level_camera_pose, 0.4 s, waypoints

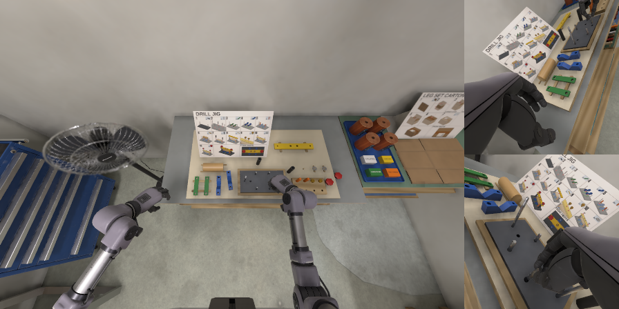R 218 839 183, -6 100 4, -50 -7 86, 0, tips 14 39 124, 21 58 125, 5 49 123, -12 43 56, -28 40 51. L -320 740 91, 0 100 0, -57 0 -82, 39, tips 15 -20 125, 23 -74 125, 5 -75 125, -13 -75 122, -34 -75 110. Base. Head 0 66. Camera 928, 0 91 41, 100 0 0
R555710296494600504450493586000t500500500i500500500m500500500r500500500l500500500 L420685273500600500443500418039t500500500i500500500m500500500r500500500l500500500 B500500500 E500500

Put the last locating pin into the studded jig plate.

R555712296494600504450493586000t502509497i499490496m500499500l500499500 L420685273500600500443500418040t500501500m500499500
